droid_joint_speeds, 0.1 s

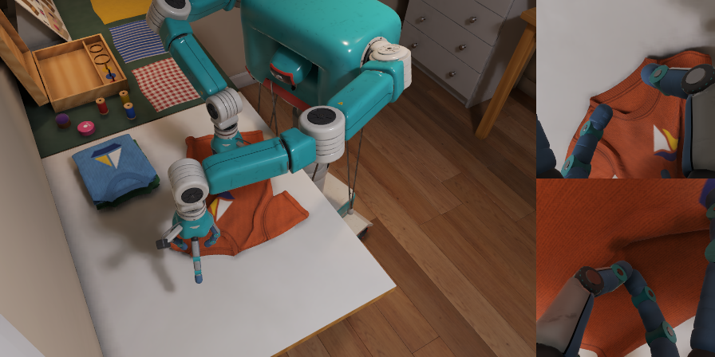R joints 108 15 -99 86 107 -65 122, 401 51 41, 1 0 -100, 82 -58 1, 0, tips 0 -2 123, 76 0 122, 0 6 124, -78 0 121. L joints 93 33 -83 40 -80 85 -9, 646 229 104, 4 -2 -100, 83 -55 5, 36, tips 0 25 123, 96 0 109, 0 -25 123, -96 0 108. Torso joints 370. Base. Camera 915 739 982, -45 -47 -76, -72 69 0

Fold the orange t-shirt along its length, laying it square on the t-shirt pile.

[0.15, 0.52, -0.16, 0.63, 0.03, 0.18, 0.05, 1.00, 0.000, -0.048, 0.014, 0.061, 0.000, -0.035, 0.000, 0.052, 0.023, -0.050, 0.000, -0.030, 0.03, -0.14, 0.01, -0.27, -0.02, -0.02, -0.22, 0.71, 0.000, 0.000, 0.000, 0.000, 0.000, 0.000, 0.000, 0.000, 0.000, 0.000, 0.000, 0.000, -0.006, 0.000, 0.000, 0.00]
